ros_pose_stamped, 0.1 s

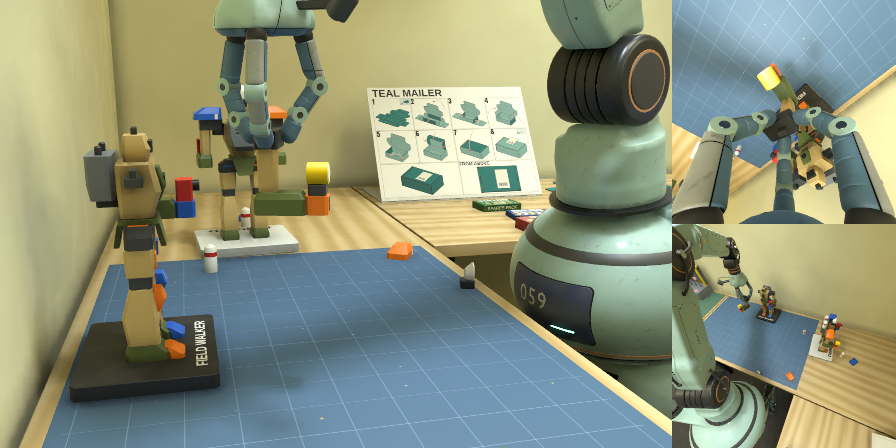R 478 42 1037, -2 -3 -100, 100 -6 -2, 24, tips 0 -19 146, 17 10 146, -18 11 146. Base. Camera 719 646 1099, -45 -86 -23, -89 46 0
pose: {position: {x: 0.4784, y: 0.0415, z: 1.0371}, orientation: {x: 0.728, y: 0.685, z: -0.017, w: 0.002}}
gripper: {position: 0.0239}
thumb: {thumb_x: 0.0000, thumb_y: -0.0189, thumb_z: 0.1457}
index: {index_x: 0.0170, index_y: 0.0098, index_z: 0.1457}
middle: {middle_x: -0.0184, middle_y: 0.0110, middle_z: 0.1458}
base: {forward: 0.0000, left: 0.0000, turn_left: 0.000}

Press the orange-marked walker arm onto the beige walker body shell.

pose: {position: {x: 0.5350, y: 0.0381, z: 1.0390}, orientation: {x: 0.664, y: 0.748, z: -0.015, w: 0.004}}
gripper: {position: 0.0092}
thumb: {thumb_x: 0.0000, thumb_y: -0.0098, thumb_z: 0.1417}
index: {index_x: 0.0059, index_y: 0.0030, index_z: 0.1404}
middle: {middle_x: -0.0070, middle_y: 0.0036, middle_z: 0.1403}
base: {forward: -0.0001, left: 0.0001, turn_left: 0.000}
